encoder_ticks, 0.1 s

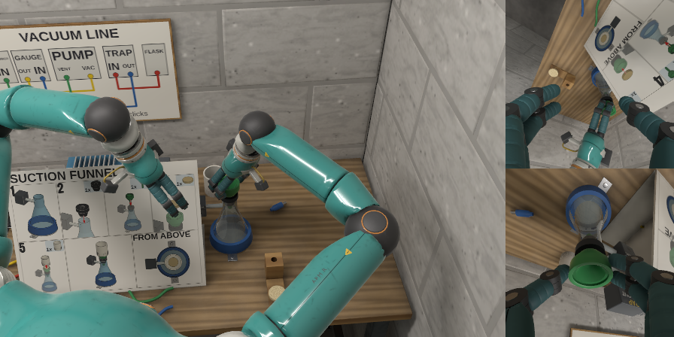R joints 114 58 -70 97 -77 75 96, 536 -48 194, 19 34 -92, -87 50 1, 43, tips 0 -31 145, 12 29 146, -12 31 147. L joints 133 55 -58 116 -68 93 152, 355 13 319, 27 -21 -94, 59 81 -1, 68, tips 0 43 146, 12 -42 147, -12 -42 147. Torso joints 433. Base. Camera -308 -389 1097, 69 23 -68, 32 -95 0
3344,2710,1251,3149,1167,2906,3137,43,0,-31,145,12,29,146,-12,31,147,3563,2677,1391,3373,1279,3111,3773,68,0,43,146,12,-42,147,-12,-42,147,433,0,0,2048

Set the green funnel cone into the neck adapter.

3344,2709,1250,3148,1167,2907,3144,47,0,-33,145,12,32,146,-12,33,147,3563,2677,1391,3373,1279,3112,3773,68,0,43,146,12,-42,147,-12,-42,147,432,0,0,2048
